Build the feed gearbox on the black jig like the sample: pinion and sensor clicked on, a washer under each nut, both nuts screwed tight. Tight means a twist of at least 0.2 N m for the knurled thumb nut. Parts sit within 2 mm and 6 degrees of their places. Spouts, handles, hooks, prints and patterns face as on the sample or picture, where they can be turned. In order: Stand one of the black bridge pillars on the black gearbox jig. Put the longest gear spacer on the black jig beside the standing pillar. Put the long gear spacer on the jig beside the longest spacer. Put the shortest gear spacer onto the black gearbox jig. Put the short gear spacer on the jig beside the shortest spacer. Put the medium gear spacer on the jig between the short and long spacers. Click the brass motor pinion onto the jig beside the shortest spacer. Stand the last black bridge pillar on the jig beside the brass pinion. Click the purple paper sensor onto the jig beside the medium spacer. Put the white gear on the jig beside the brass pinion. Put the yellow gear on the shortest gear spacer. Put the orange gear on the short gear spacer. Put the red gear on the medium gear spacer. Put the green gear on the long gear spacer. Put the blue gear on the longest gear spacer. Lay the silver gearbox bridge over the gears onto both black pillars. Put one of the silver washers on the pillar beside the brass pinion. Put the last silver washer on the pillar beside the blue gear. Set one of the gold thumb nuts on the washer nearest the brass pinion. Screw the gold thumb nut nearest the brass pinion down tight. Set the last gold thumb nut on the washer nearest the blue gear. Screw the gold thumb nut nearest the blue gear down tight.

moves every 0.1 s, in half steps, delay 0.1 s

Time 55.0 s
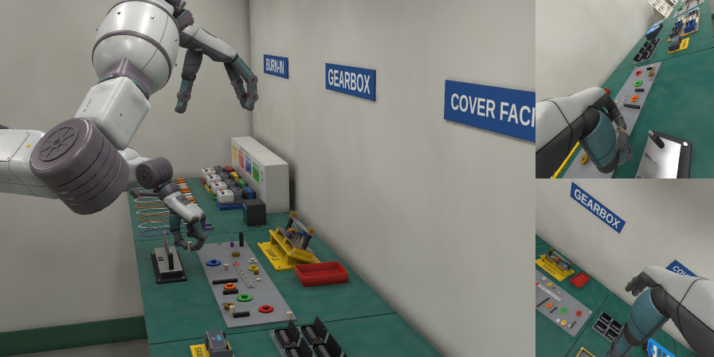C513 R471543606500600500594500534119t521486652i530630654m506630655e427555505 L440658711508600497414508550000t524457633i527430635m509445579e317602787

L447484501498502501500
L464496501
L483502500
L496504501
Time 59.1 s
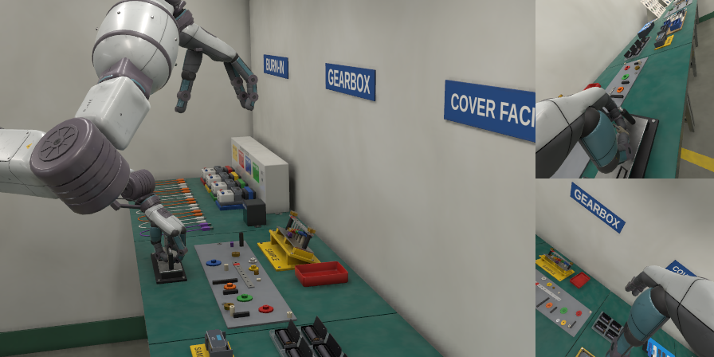C513 R471543606500600500594500534119t521486652i530630654m506630655e427555505 L427669712506600496414508551000t524457633i527430635m509445579e307603788

hold
L500500500t500498499i500502499
L500498500t501500500i500501500
Lt500501500i500499500
L500496500
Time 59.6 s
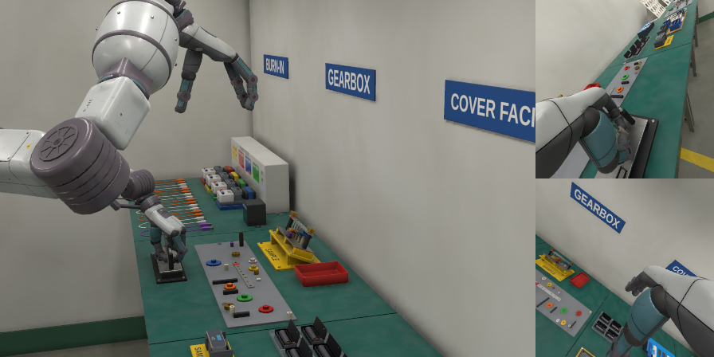C513 R471543606500600500594500534119t521486652i530630654m506630655e427555505 L427669712506600496414508551000t524458633i527430635m509445579e307603788

L500490500t500501500i500499500
L500478500t500501500i500499500e502484506
L500458500t500505500i499494500m500500501
L502442499t500506500i499492500m500501506
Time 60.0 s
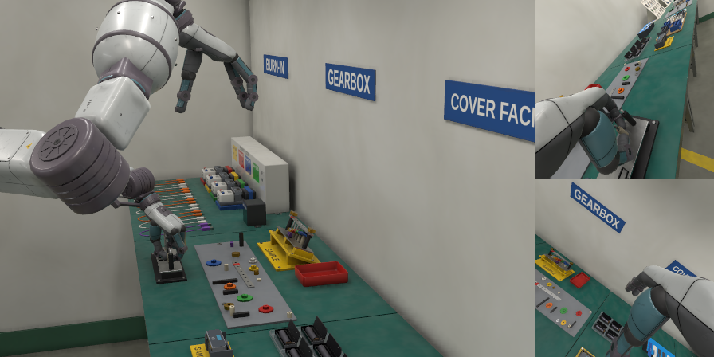C513 R471543606500600500594500534119t521486652i530630654m506630655e427555505 L427665712507600496414508551003t524460633i527428635m509445579e307600789

L501442497t500504500m500502509
L505448492498496501500t500500501m500501509
L519466471498488501500m500499507
L534484448500482500500
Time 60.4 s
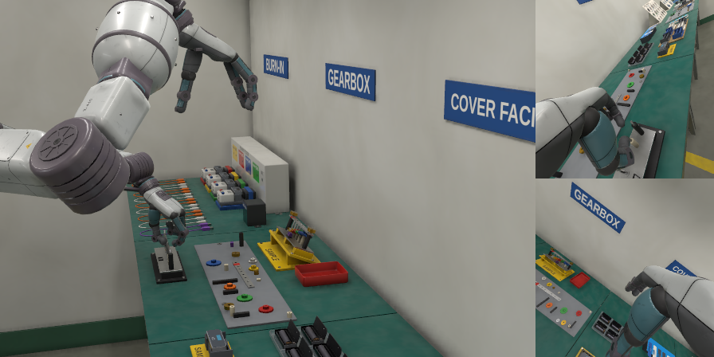C513 R471543606500600500594500534119t521486652i530630654m506630655e427555505 L428655711507600496413508550010t524464633i526421635m509447588e308597790

L544498430502474499500t500499500m500499503
L550504419502466499500
L553510415500462500500
L552512418499462498500e591568435
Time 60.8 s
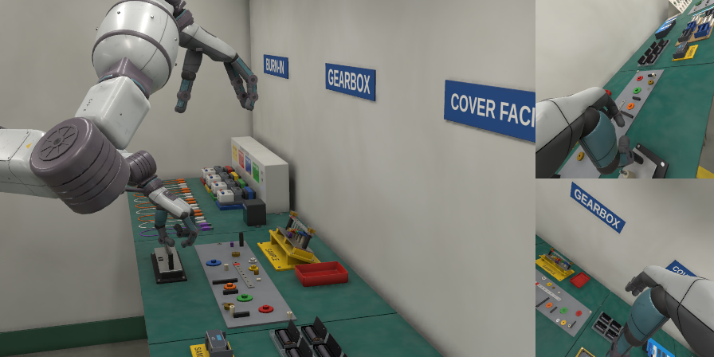C513 R471543606500600500594500534119t521486652i530630654m506630655e427555505 L436653697507600497406507533010t524463634i526421635m509445593e322608783

L547514422501462497500
L545514423502462499500
L543516423502462499500
L545516423502464499500
